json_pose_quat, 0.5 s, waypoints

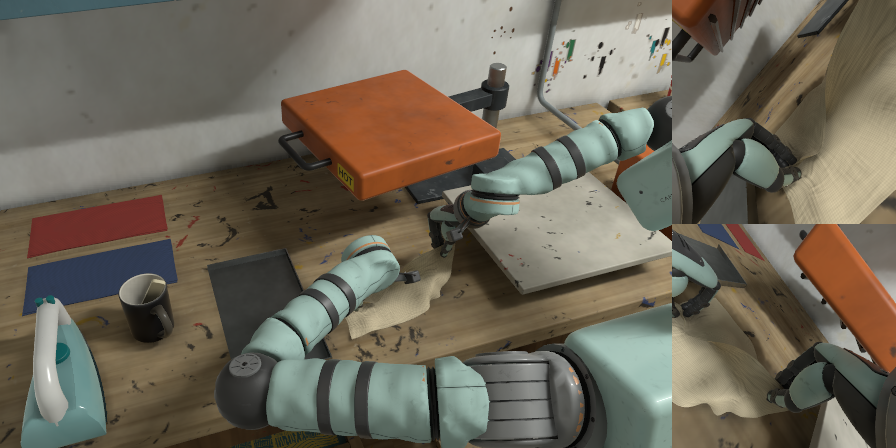R 519 97 81, 0 0 -100, 97 22 0, 1, tips 13 28 105, 18 42 105, 3 42 105. L 505 273 13, 1 0 -100, -100 -4 -1, 4, tips 13 -26 104, 17 -41 104, 3 -45 105. Camera -271 556 832, 75 -24 -61, -32 -95 -1
{"right": {"position": [0.519, 0.097, 0.081], "rotation": [0.002, 0.623, 0.782, -0.001], "gripper": 0.001, "thumb": [0.013, 0.028, 0.105], "index": [0.018, 0.042, 0.105], "middle": [0.003, 0.042, 0.105]}, "left": {"position": [0.505, 0.273, 0.013], "rotation": [0.005, -0.720, 0.694, -0.003], "gripper": 0.004, "thumb": [0.013, -0.026, 0.104], "index": [0.017, -0.041, 0.104], "middle": [0.003, -0.045, 0.105]}}

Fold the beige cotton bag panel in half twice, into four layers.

{"right": {"gripper": 0.000, "thumb": [0.013, 0.031, 0.104], "index": [0.018, 0.040, 0.105], "middle": [0.004, 0.042, 0.105]}, "left": {"position": [0.505, 0.273, 0.016], "gripper": 0.000, "thumb": [0.013, -0.033, 0.103], "index": [0.017, -0.038, 0.104], "middle": [0.003, -0.041, 0.104]}}
